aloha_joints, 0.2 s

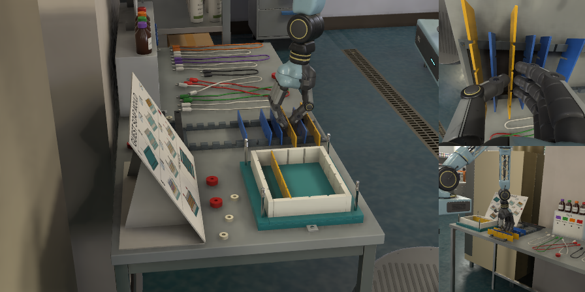R joints 5 40 6 135 30 -3 -42, 543 14 933, 15 4 -99, 97 20 15, 7, tips 0 -16 176, 30 14 178, 0 14 178, -30 14 178. Torso joints 664. Base. Camera 571 1829 1736, 9 -89 -44, -100 -9 -2
[0.085, 0.695, 0.104, 2.349, 0.519, -0.059, -0.734, 0.05, 0.000, -0.016, 0.176, 0.030, 0.014, 0.178, 0.000, 0.014, 0.178, -0.030, 0.014, 0.178, 0.664, 0.000, 0.000, 0.000]

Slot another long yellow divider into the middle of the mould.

[0.086, 0.695, 0.104, 2.348, 0.519, -0.058, -0.735, 0.00, 0.000, -0.012, 0.176, 0.030, 0.010, 0.178, 0.000, 0.010, 0.178, -0.030, 0.009, 0.178, 0.664, 0.000, 0.000, 0.000]
